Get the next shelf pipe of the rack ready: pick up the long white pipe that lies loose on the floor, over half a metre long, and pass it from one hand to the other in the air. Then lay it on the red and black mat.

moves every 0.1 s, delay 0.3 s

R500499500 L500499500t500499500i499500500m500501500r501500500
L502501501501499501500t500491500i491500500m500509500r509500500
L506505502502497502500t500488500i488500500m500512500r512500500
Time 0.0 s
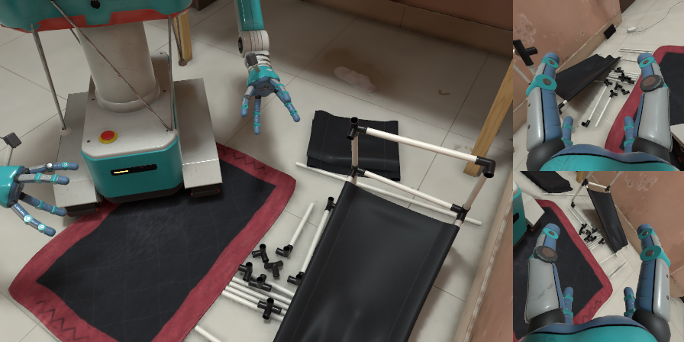C547 R406656382592540501493517402126t500427623i572500623m500572623r428500623e311623437 L509659445518535408413461468126t500573623i573500623m500427623r427500623e488593549

L511511503503494503500t500489500i489500500m500511500r511500500
L515515505504491504500t500492500i489500500m500511500r511500500
L519519507504489506500t500494500i489500500m500511500r511500500
L522522508504488507500t500495500i489500500m500511500r511500500
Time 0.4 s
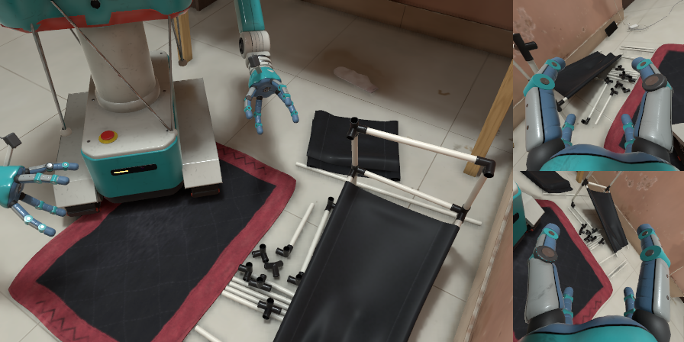C547 R406656382592540501493518402126t500427623i572500623m500572623r428500623e311623437 L511662446522538410416460463110t500562623i562500623m500438623r438500623e486594548

L524524509504487506500t500495500i489500500m500511500r511500500
L524524511504486506500t500494500i489500500m500511500r511500500
L524525512503486506500t500492500i489500500m500511500r511500500
L524525511502486506500t500491500i488500500m500512500r512500500
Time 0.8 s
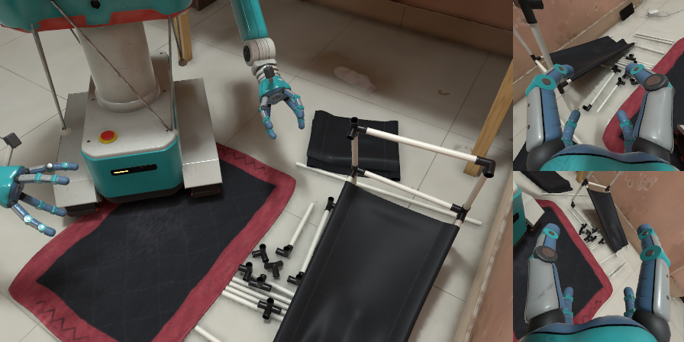C547 R406656382592540501493518402126t500427623i572500623m500572623r428500623e311623437 L521671449533545417428456447090t500555624i549500623m500451623r451500623e482600545

L525525512502486506500t500491500i488500500m500512500r512500500
L525525512501485505500t500492500i488500500m500512500r512500500
L525525512500485504500t500489500i494500500m500506500r506500500
L524525511499485504500t500488500i494500500m500506500r506500500
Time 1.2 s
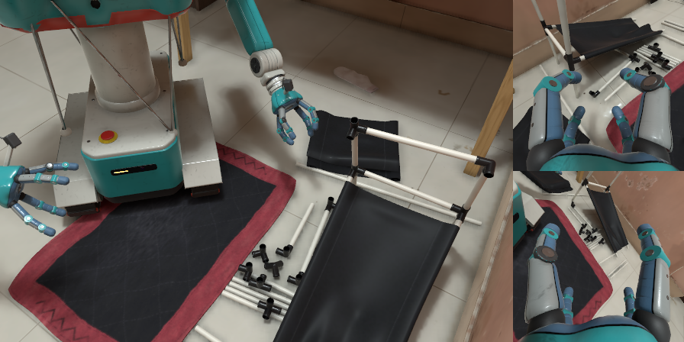C547 R406656382592540501493518402126t500427623i572500623m500572623r428500623e311623437 L532683454545552427445452432068t500545624i536500624m500464624r464500624e479606539

L525525510499485504500t500487500
L525526509498485504500t500495498i490500497m500510497r510500497
L525526508498485503500t500486494i477500490m500523490r523500490
L526526507498485503500t500498500i501500500m500499500r499500500
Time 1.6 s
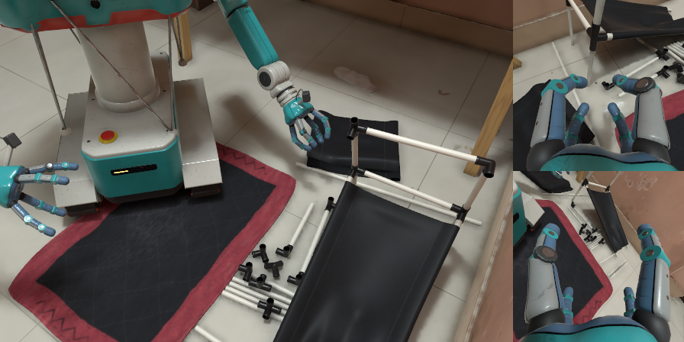C547 R406656382592540501493518402126t500427623i572500623m500572623r428500623e311623437 L544695459556555438464448422046t500531624i528500624m500472624r472500624e478614530

L526527504498484503500i506500502m500494502r494500502
L527527502498485502500
L524525500499486502500
L521522499499488502500
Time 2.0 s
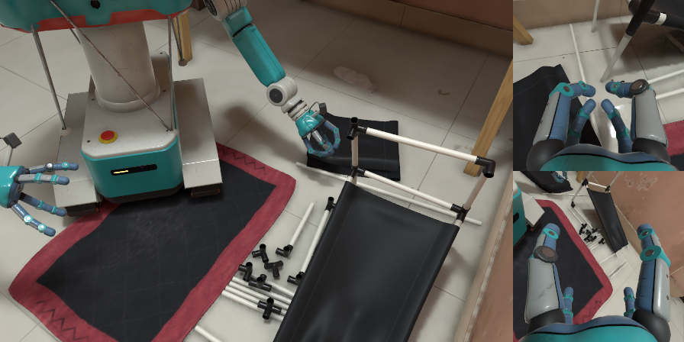C547 R406656382592540500493518402126t500427623i572500623m500572623r428500623e311623437 L556707461566556450485444418032t500525622i521500621m500479621r479500621e481623518

L516517498499490502500
L513512499500492501500
L507507498500495501500
L503502499
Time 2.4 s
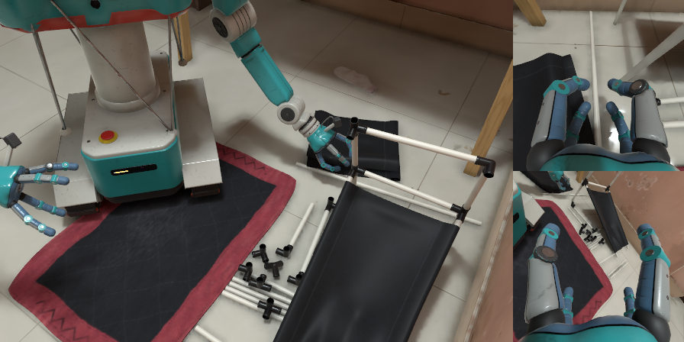C547 R406656382592540501493518402126t500427623i572500623m500572623r428500623e311623437 L565717461573557461502442419039t500527623i526500623m500474623r474500623e487629505

hold
hold
hold
L500499500
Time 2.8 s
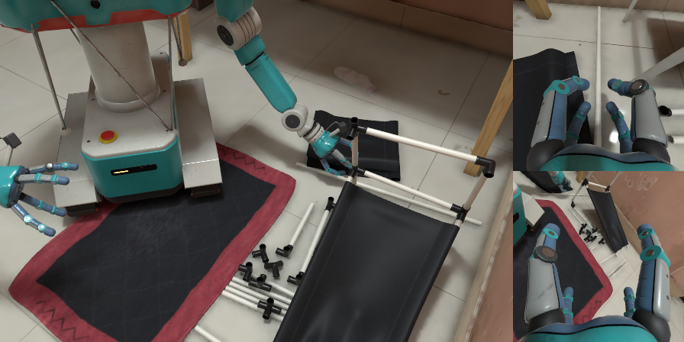C547 R406656382592540501493518402126t500427623i572500623m500572623r428500623e311623437 L567719461574557464506442419039t500527623i526500623m500474623r474500623e489630501

L501500500
L503504499501501502500
L505510498502501505500
L505515498503501507500
L504518498503501508500
L502518499503500507500
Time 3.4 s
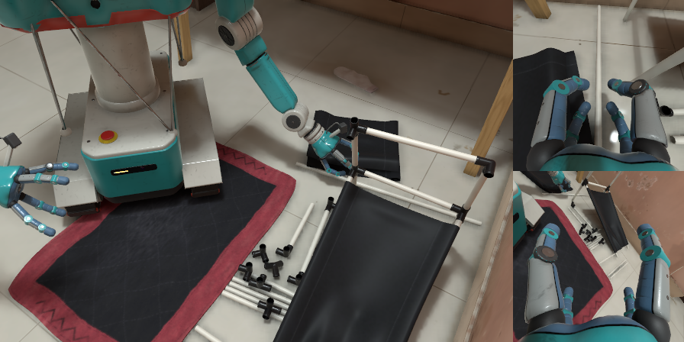C547 R406656382592540501493518402126t500427623i572500623m500572623r428500623e311623437 L568720461572559465506443418039t500527623i526500623m500474623r474500623e492630500

L501516500503500505500
L500513500502500504500
L500509500501500503500
hold
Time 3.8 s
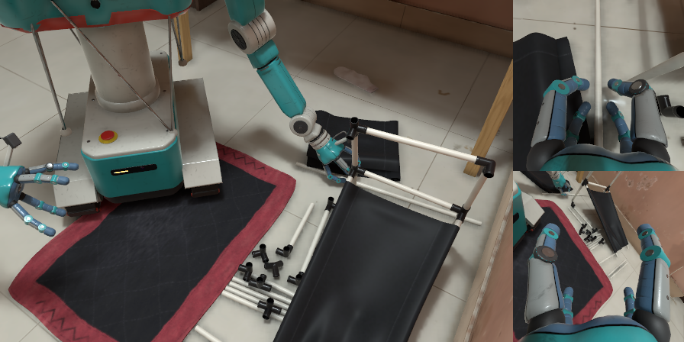C547 R406656382592540501493518402126t500427623i572500623m500572623r428500623e311623437 L569729460565568467511448415039t500527623i526500623m500474623r474500623e501630494

Lm500496502r496500502
Lr494500503
Lm500494503
Lt500495499i496500500m500500502r500500502
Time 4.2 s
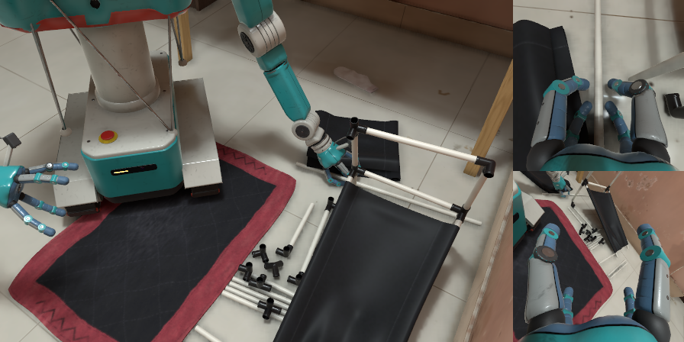C547 R405656382592540501493518402126t500427623i572500623m500572623r428500623e311623437 L570731460563570468513450415036t500527623i526500623m500477621r477500621e504630491

Lt500495500m500501502r501500502
L499503500t500495500i496500500m500502501r502500501
Lt500498500m500499501r498500501
Lt500492497i488500496m500508497r509500497
Lt500483492i476500488m500520490r520500490
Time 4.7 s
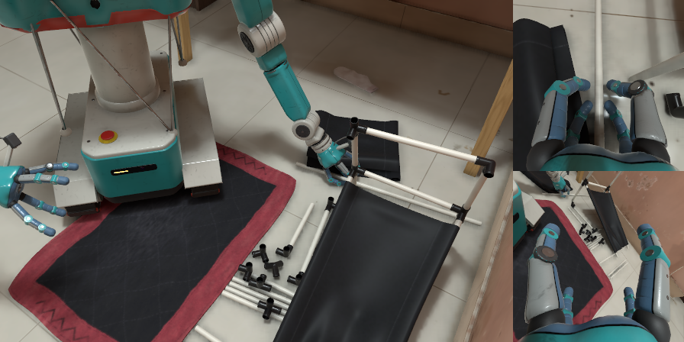C547 R406656382592540501493518402126t500427623i572500623m500572623r428500623e311623437 L570732460563571468513450415029t500523623i523500623m500481622r481500622e505630491

Lt500479488i470500481m500527483r527500483
Lt500486492i480500488m500523486r523500486
Lt500512506i516500508m500493503r494500503
Lt500507507i515500509
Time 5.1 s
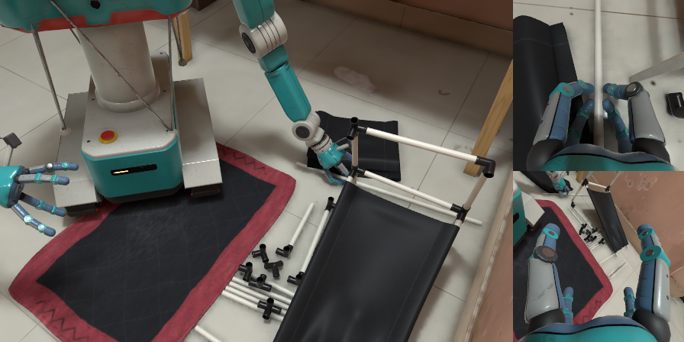C547 R406656382592540501493518402126t500427623i572500623m500572623r428500623e311623437 L570732460563571468513450414012t500511618i508500617m500485620r485500620e505630490

Lm500494503
Lt500499502
Lt500495500
Lt500494500
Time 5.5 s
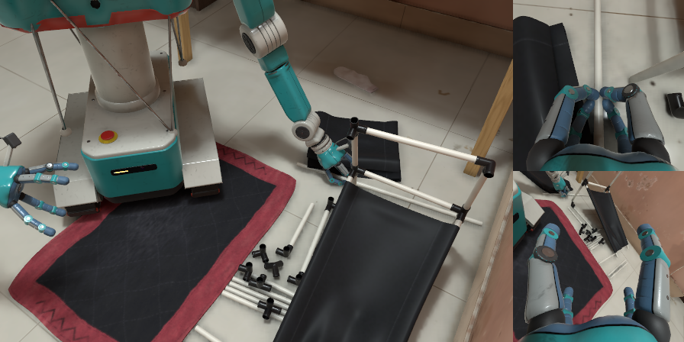C547 R406656382592540500493517402126t500427623i572500623m500572623r428500623e311623437 L570732460563570468513450415018t500515622i515500621m500483621r484500622e505630490

Lt500495500
Lt500495500
Lt500495500
Lt500495500
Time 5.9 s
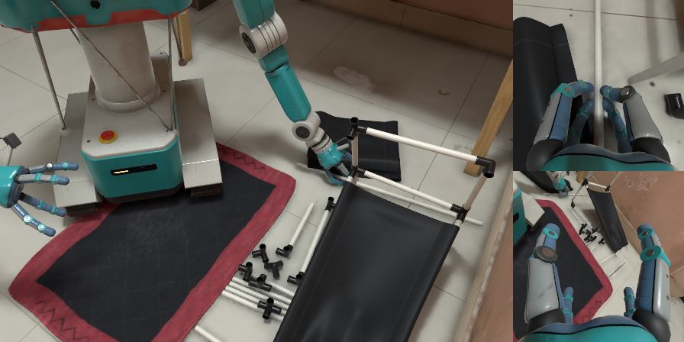C547 R405656382592540501493518402126t500427623i572500623m500572623r428500623e311623437 L570732460563570468513450415013t500510623i518500623m500483622r483500622e505630490

Lm500497501r497500501
Lt500487492i481500491m500516493r516500493
Lt500477481i467500477m500530479r530500479
Lt500471473i462500467m500538468r537500468
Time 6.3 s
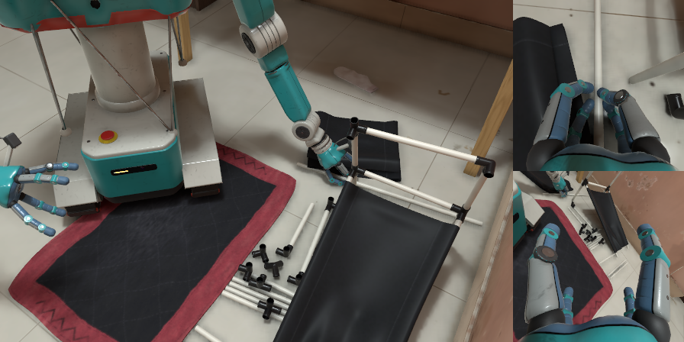C547 R406656382592540501493518402126t500427623i572500623m500572623r428500623e311623437 L570732460563570468513450415009t500506624i518500623m500483622r483500622e505630490

L498500501t500473475i471500474r534500470
Lt500475477m500537469
Li472500475
L498500501
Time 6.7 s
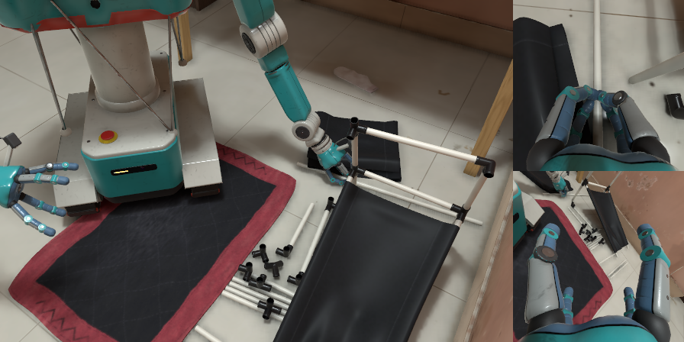C547 R406656382592540501493518402126t500427623i572500623m500572623r428500623e311623437 L570732460563570468512450415004t500501621i507500618m500484621r487500621e505630491

L498496500499499500500
L497491499498499499500
L498483498496499497500t500479482i475500479m500535473r530500474
L498476498495500496500t500485488i481500486m500529481r524500482
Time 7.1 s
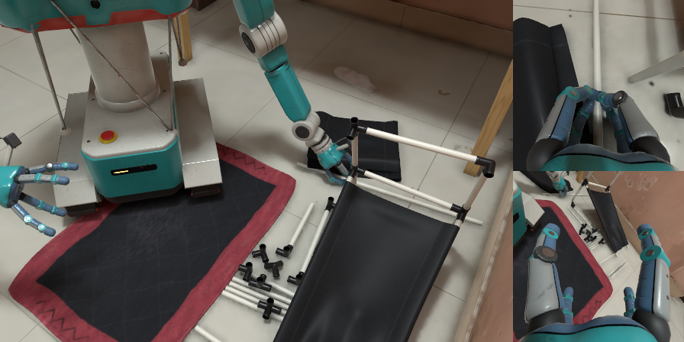C547 R406656382592540501493518402126t500427623i572500623m500572623r428500623e311623437 L569732460563570467512449415002t500500620i507500618m500484621r488500621e504630492

L499468499493500494500
L499464500491500493500
L499465501490500493500
L499471501492500494500
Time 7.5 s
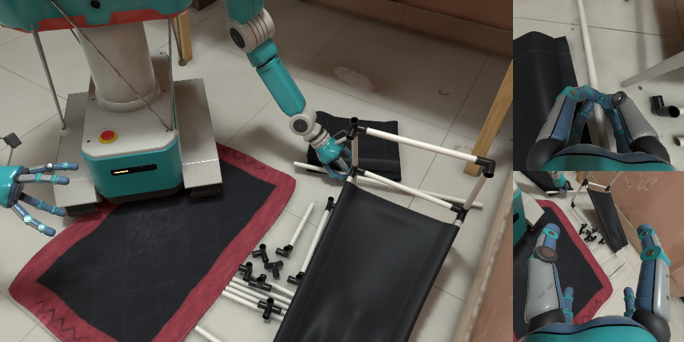C547 R406656382592540501493518402126t500427623i572500623m500572623r428500623e311623437 L569722459567564463510442419002t500499619i507500618m500484622r489500621e494630501

L499483500496500496500
hold
hold
hold
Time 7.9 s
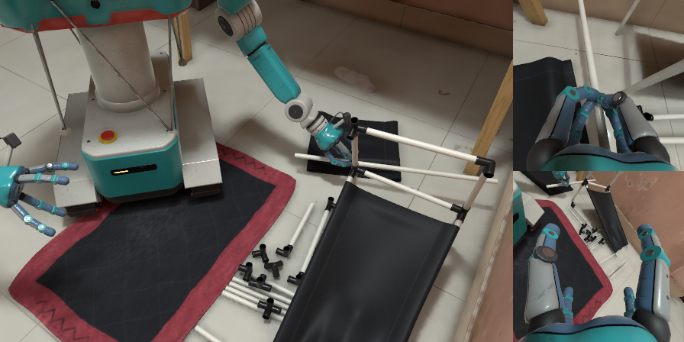C547 R406656382592540501493518402126t500427623i572500623m500572623r428500623e311623437 L568710459572554457505433426002t500499619i507500618m500484622r489500621e489627509

hold
hold
L501498500
hold
L500498501
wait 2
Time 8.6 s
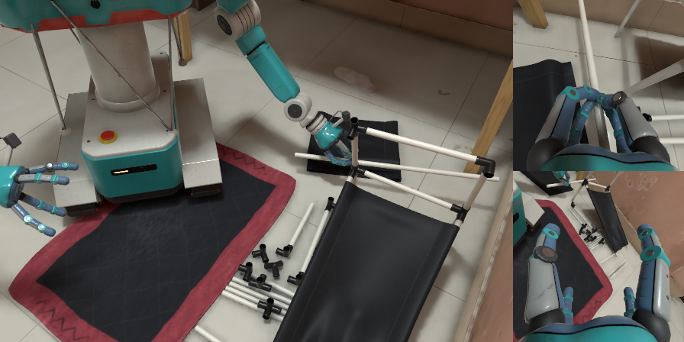C547 R406656382592540501493518402126t500427623i572500623m500572623r428500623e311623437 L568710459572554456505433426002t500499619i507500618m500484622r489500621e489627509

L499488501500501499500
L499475503500502499500
L499462506501504498500
L498454506502506497500
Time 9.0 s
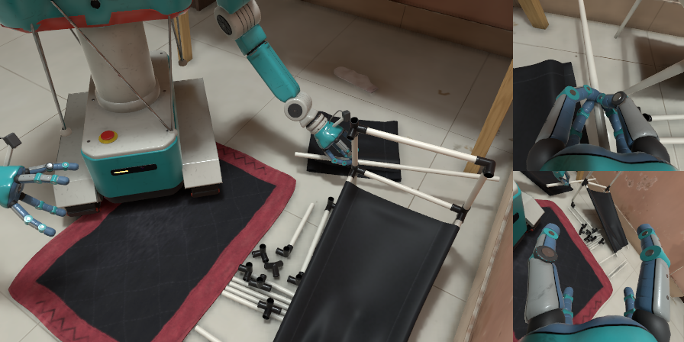C547 R406656382592540501493518402126t500427623i572500623m500572623r428500623e311623437 L568710459572554456505433426002t500499619i507500618m500484622r489500621e487627510

L497448507502507497500
L497445506502508497500e485482528
L497444503502509496500
L497445500502510496500t500483486i477500482m500532477r527500478
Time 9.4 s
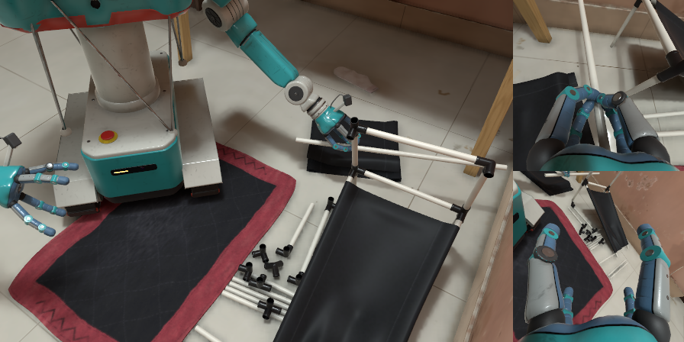C547 R406656382592540501493518402126t500427623i572500623m500572623r428500623e311623437 L567693461571553453498435424002t500499619i507500618m500484622r489500621e477622519

L497445496501510497500t500483487i478500484m500531478r526500479
Rt500504500i496500500m500496500r504500500 L497445493501510497500t500485489i480500486m500529481r524500482
R498498499500499501500t500505500i495500500m500495500r505500500 L496446489501510497500
R497496497500498502500t500508500i492500500m500492500r508500500 L495447485501511497500t500485488
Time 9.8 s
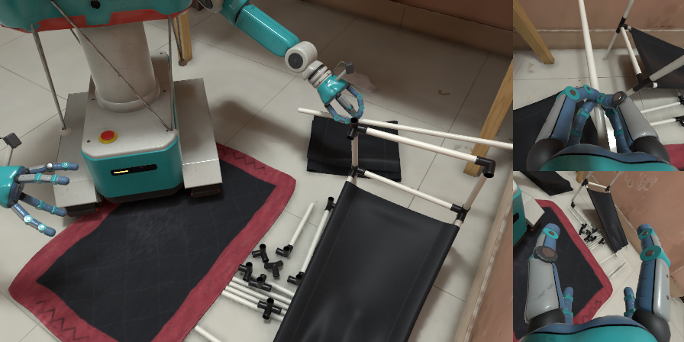C547 R406656382592540501493518402126t500427623i572500623m500572623r428500623e311623437 L566669463566551445484438423001t500499619i507500618m500484622r489500621e474614531

R495495495501498503500t500511500i489500500m500489500r511500500 L494449479500512498500
R494494493501497503500t500510500i489500500m500489500r511500500 L493453474500512498500
R494494492501496504500t500508500i489500500m500490500r511500500 L490457469500513499500e527492509
R493494492501496504500t500505500i489500500m500490500r511500500 L487462464500514500500
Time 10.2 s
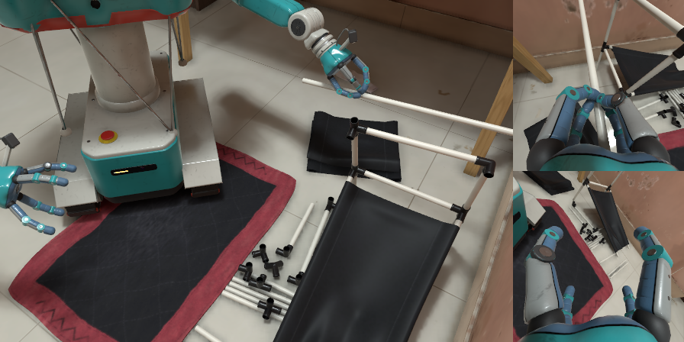C547 R405656381591542502494518402118t500434623i565500624m500565624r435500624e310622435 L563646457559550436470441426001t500499620i507500618m500484622r489500621e478607538

R493494492501496504500t500505500i489500500m500489500r511500500 L484470460500516500500
R492494491502496505500t500505500i489500500m500489500r511500500 L480477456500517501500
R493493491502496505500t500507500i489500500m500489500r511500500 L475485456501518502500
R492493491501496504500t500508500i489500500m500489500r511500500 L472492458501518502500
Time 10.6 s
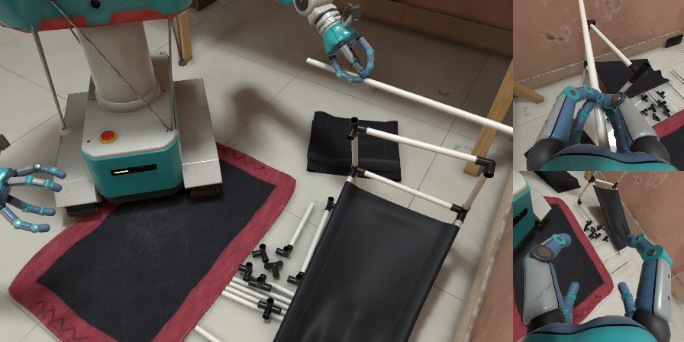C547 R402654378588547508498519402095t500445624i552500624m500553624r448500624e308620428 L558629443545549426455441433001t500499620i507500618m500484622r489500621e491606540

R492494492501496504500t500509500i488500500m500488500r512500500 L470499462501518502500
R493494492501496505500t500508500i494500500m500493500r506500500 L467504466501519502500
R493494492501495505500t500510499i494500499m500494499r506500499 L465508471501519502500e528499488
R493493491501496504500t500509499i498500499m500498499r502500499 L464510475502519502500
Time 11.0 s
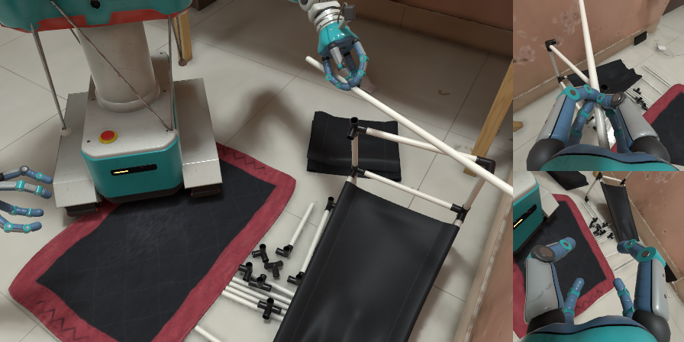C547 R398652374584553514503522402074t500453624i540500624m500540624r460500624e307616422 L545624424523552418440441446001t500499620i507500618m500484622r489500621e506608533

R493494492501497504500t500508498i485500496m500485496r515500496 L464512480502519501500t500483485i477500482m500532477r528500478
R494495494501497503500t500502500i498500500m500498500r502500500 L463514483502519501500t500484486i478500483m500531478r527500479
R496496496501497502500t500505499i493500498m500493498r507500498 L462515486502519501500t500485488i480500486m500529481r524500482
R498497498501498502500t500517495i481500492m500481492r519500492 L461515489502519501500t500484487i479500484m500531479r526500480
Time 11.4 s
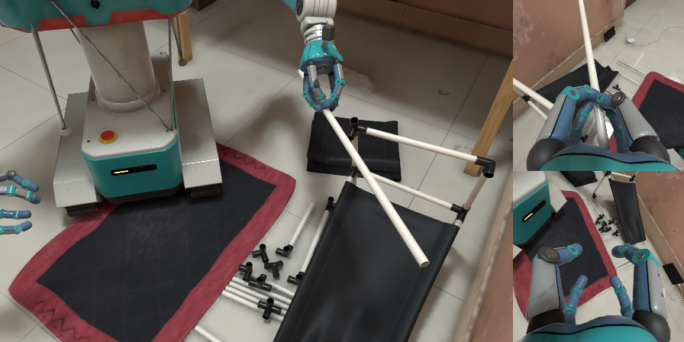C547 R395650371579558520507524403056t500464623i533500623m500533623r467500623e307613416 L529628412498554416428441463001t500499620i507500618m500484622r489500621e517608527

R499497499t500501500i499500500m500499500r501500500 L461515491502518501500t500482484i475500480m500534474r529500475
Rt500497502i508500503m500508503r492500503 L461517492502518501500t500484487i478500484m500531479r526500480
L460517494501519500500t500485488i480500485m500530480r525500481
L460517496501519500500t500484487i479500484m500531479r526500480
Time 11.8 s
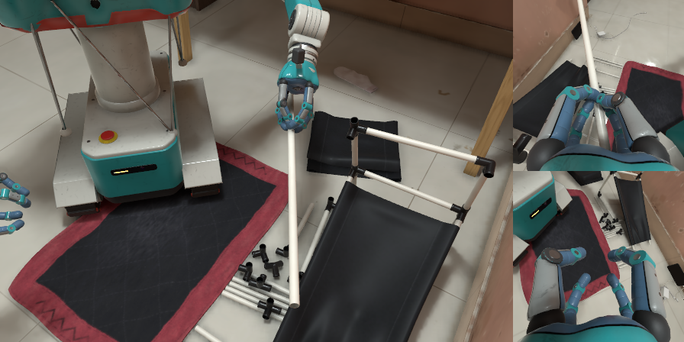C547 R393649369576560524510525404031t500475620i519500619m500519619r481500619e307611413 L512636407475557422421441483001t500498619i507500618m500484622r489500621e524609521

L459517497502519500500t500482484i475500480m500534474r529500475
Ri502500500r498500500 L459517497502519501500t500480481i473500476m500537470r532500471
L459518498502519501500t500479480i471500474m500538468r533500469
L459519498502519500500
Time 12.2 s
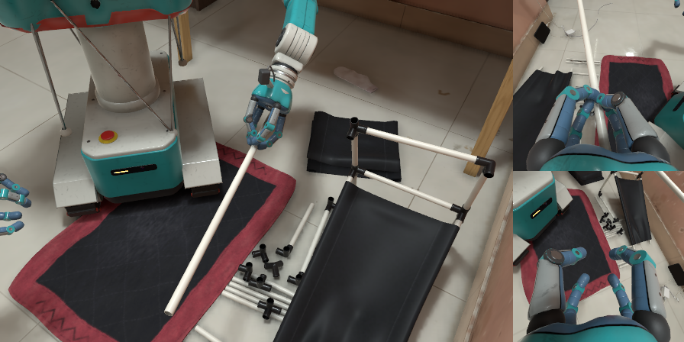C547 R393649369576560524510525404049t500468623i530500623m500531623r470500623e307611413 L494644405454559433419441504001t500498619i507500618m500484622r489500621e528612512

L458519498502519500500i472500475
L458519498502518501500r532500470
L462518498502517501500
L467515497502515501500
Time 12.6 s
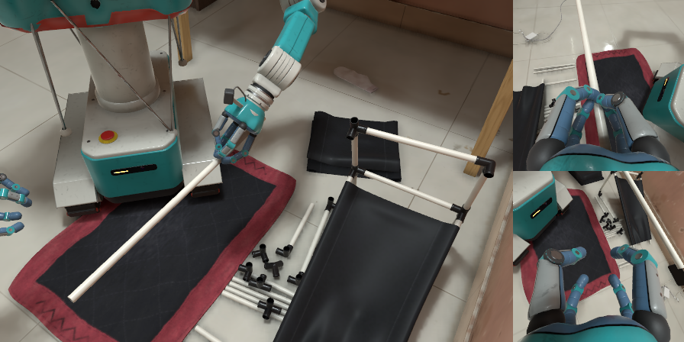C547 R393649369576560524510525404050t500468623i532500623m500531623r468500623e307611413 L476653405437560451423441525001t500498619i507500618m500484622r489500621e529616499

L475511497502511501500
L483508498502507500500t500481483i474500478m500536472r530500473
L491503499t500483486i477500482m500533476r527500478
L497500500500501500500t500486489i481500486m500529481r524500482
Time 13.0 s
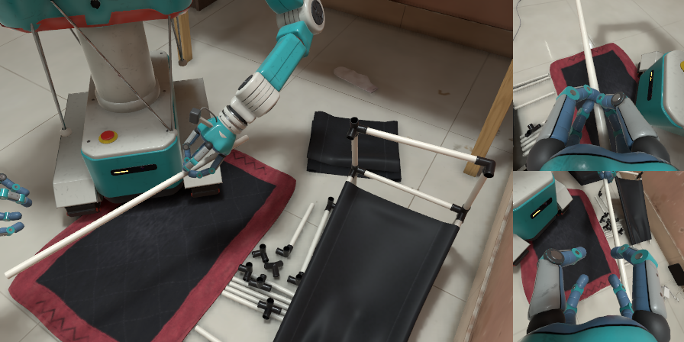C547 R393649369576560524510526404050t500468623i532500623m500531623r468500623e307611413 L460661404427561469432439540001t500498619i507500618m500484622r489500621e526621487

hold
hold
Li480500486
hold
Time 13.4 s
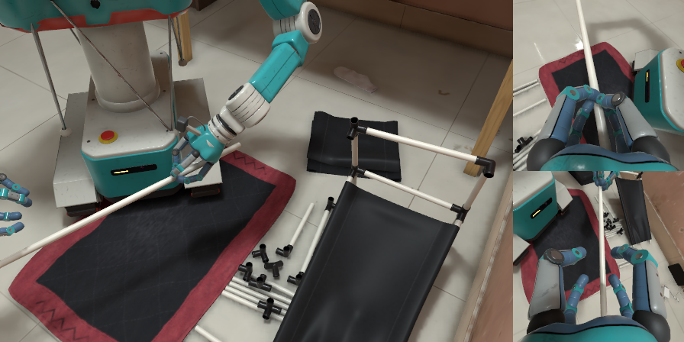C547 R393649369576560524510525404050t500468623i532500623m500531623r468500623e307611413 L456663404426561473434438542001t500498619i507500618m500483622r489500621e525622485

R500498501
R500497501
hold
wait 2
R505504499500500499500
